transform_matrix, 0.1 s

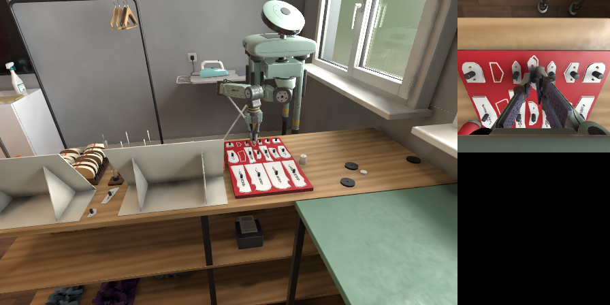R 468 -219 56, 0 0 -100, -4 100 0, 9. Base. Camera 1706 -427 666, -87 5 -49, 8 100 -4
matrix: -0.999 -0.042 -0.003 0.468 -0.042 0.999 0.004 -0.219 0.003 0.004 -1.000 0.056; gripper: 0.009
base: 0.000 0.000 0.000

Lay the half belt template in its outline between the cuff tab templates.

matrix: -1.000 0.019 -0.003 0.468 0.019 1.000 0.004 -0.219 0.003 0.004 -1.000 0.055; gripper: 0.000
